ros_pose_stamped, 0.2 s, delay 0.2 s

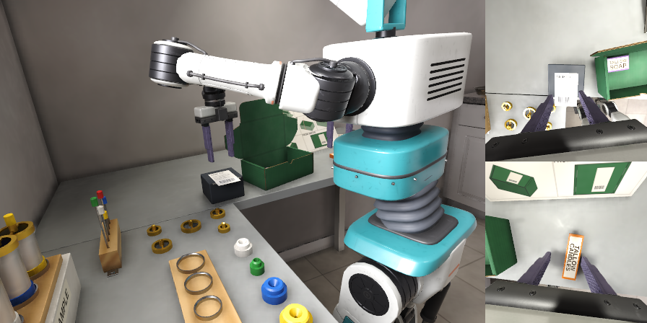R 419 -318 77, 3 3 -100, -30 -95 -4, 77. L 483 222 153, 0 0 -100, -7 -100 0, 64. Base. Camera -322 711 441, 77 -55 -32, -60 -79 -9
right_pose: {position: {x: 0.4193, y: -0.3176, z: 0.0774}, orientation: {x: -0.988, y: 0.152, z: -0.014, w: 0.019}}
right_gripper: {position: 0.0767}
left_pose: {position: {x: 0.4835, y: 0.2221, z: 0.1529}, orientation: {x: 0.999, y: -0.036, z: 0.000, w: 0.000}}
left_gripper: {position: 0.0645}
base: {forward: 0.0000, left: 0.0000, turn_left: 0.000}

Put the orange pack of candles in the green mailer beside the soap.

right_pose: {position: {x: 0.4136, y: -0.3363, z: 0.0574}, orientation: {x: -0.986, y: 0.165, z: -0.003, w: 0.004}}
left_pose: {position: {x: 0.4836, y: 0.2223, z: 0.1527}, orientation: {x: 0.999, y: -0.036, z: 0.000, w: 0.000}}
